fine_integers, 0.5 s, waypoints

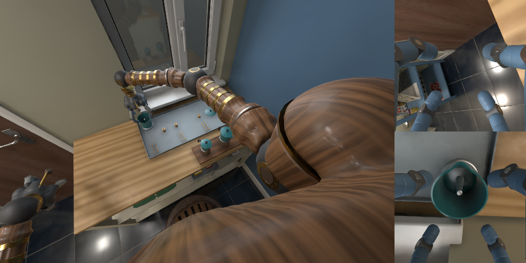R 823 17 148, 0 0 -100, 69 73 0, 106, tips 0 -63 179, 62 0 179, 0 62 179, -63 0 179. L 560 578 154, 59 40 -71, 28 -92 -29, 90, tips 0 55 179, 54 0 179, 0 -55 179, -54 0 179. Base. Head -29 57. Camera 99 -30 858, 48 -27 -84, -48 -88 0
82299,1708,14785,-11604,-29168,0,10572,0,-6292,17876,6231,0,17877,-25,6240,17870,-6255,13,17892,56017,57821,15416,-25886,-2344,-9441,8978,0,5486,17871,5442,3,17861,-1,-5451,17873,-5435,3,17862,0,0,0,-5004,9863

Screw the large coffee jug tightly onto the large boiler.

82259,1451,9673,-11599,-29181,9,10595,0,-6301,17873,6251,0,17875,-25,6258,17867,-6274,13,17889,56036,57867,15374,-25889,-2340,-9430,8990,0,5484,17875,5419,3,17820,-1,-5431,17907,-5412,3,17820,6,-3,5,-5001,9863
